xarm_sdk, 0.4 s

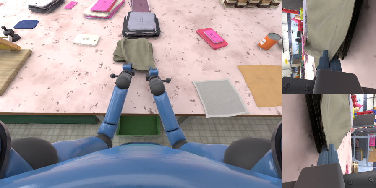R 631 -65 57, 93 11 -34, 34 4 94, 3. L 658 74 61, 92 -10 -38, -38 3 -92, 7. Base. Head 0 60. Camera 97 0 651, 50 0 -87, 0 -100 0
right.set_servo_cartesian([631.1, -64.7, 57.3, 110.0, -0.1, 96.6])
right.set_gripper_position(27)
left.set_servo_cartesian([658.4, 74.4, 60.9, -112.4, -0.3, -95.8])
left.set_gripper_position(60)
base.move(0.0, 0.0, 0.0)
head.move(0.0, 60.1)

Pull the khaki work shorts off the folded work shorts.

right.set_servo_cartesian([646.2, -67.0, 101.5, 116.1, -2.2, 96.1])
right.set_gripper_position(0)
left.set_servo_cartesian([653.7, 74.6, 100.1, -117.0, -2.2, -95.2])
left.set_gripper_position(0)
base.move(0.1, 0.0, 0.0)
head.move(-0.1, 60.1)
